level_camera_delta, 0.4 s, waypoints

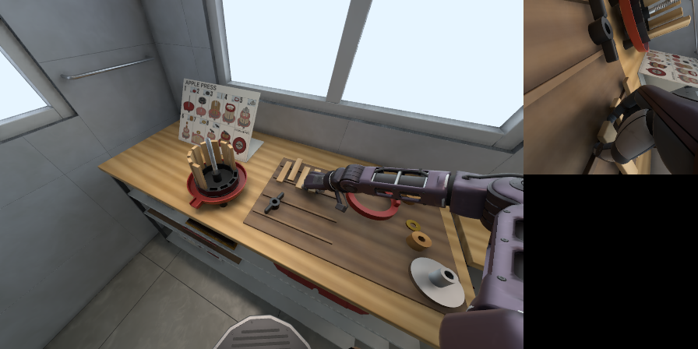R 186 503 424, 17 90 40, -92 0 40, 20, tips 12 17 105, 12 62 106, 5 36 62, -8 34 55, -18 32 50. Base. Camera 528, 0 70 71, 100 0 0

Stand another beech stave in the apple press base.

R500500500500501500491t500506500i500493500m500500500r500500500l499500499 B500500500
